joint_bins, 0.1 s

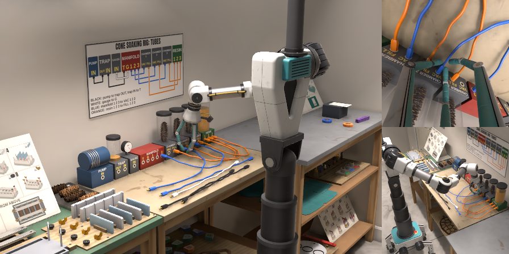R joints 59 42 -73 85 60 -74 -52, 679 -281 884, 20 2 -98, -7 100 0, 18, tips 0 -16 199, 14 9 200, -11 7 199. Torso joints 476. Base. Camera -891 1451 1634, 64 -72 -26, -75 -66 0

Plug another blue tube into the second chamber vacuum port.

129 129 128 130 128 126 129 31 128 128 128 128 128 128 127 129 128 128 128 128 128
